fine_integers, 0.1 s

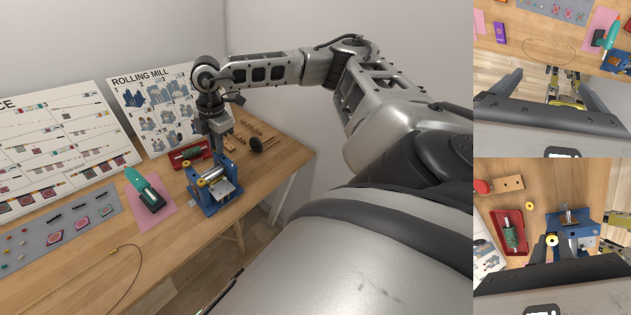R 415 -233 131, 0 0 -100, -100 -7 0, 22. L 342 207 351, 0 0 -100, 0 -100 0, 110. Base. Head -40 46. Camera 102 -52 458, 53 -45 -72, -64 -77 0
41542,-23349,13115,22977,-21419,36,2178,34247,20685,35139,31414,23,12,11000,0,0,0,-6990,8038

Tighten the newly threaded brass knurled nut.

41562,-23340,13122,18738,-25199,33,49,34253,20692,35143,31413,22,10,11000,1,2,3,-6984,8037
